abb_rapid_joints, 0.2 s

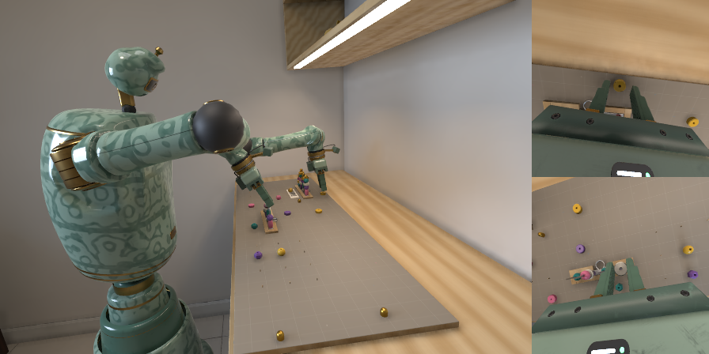R joints 112 21 -104 121 -143 96 72, 470 -40 107, 48 2 -88, 5 -100 0, 22. L joints 84 11 -41 34 77 -109 -137, 705 246 48, 15 -1 -99, -5 -100 0, 36. Torso joints 273. Base. Camera 443 -843 391, 3 97 -25, 100 -5 -8
T_ROB_R: MoveAbsJ [112.2,20.9,-104.1,120.8,-143.0,96.1,72.2], vmax, fine, tool0;
T_ROB_R: g_MoveTo 21.5;
T_ROB_L: MoveAbsJ [83.5,11.4,-41.3,33.6,76.6,-108.8,-136.8], vmax, fine, tool0;
T_ROB_L: g_MoveTo 36.4;
Set_torso [273.4];
Set_base [0.0,0.0,0.0];

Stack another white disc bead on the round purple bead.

T_ROB_R: MoveAbsJ [110.0,20.5,-105.8,120.6,-145.8,95.1,73.8], vmax, fine, tool0;
T_ROB_R: g_MoveTo 16.6;
T_ROB_L: MoveAbsJ [82.8,11.1,-41.6,32.7,75.7,-106.8,-138.1], vmax, fine, tool0;
Set_base [0.0,-0.1,0.0];
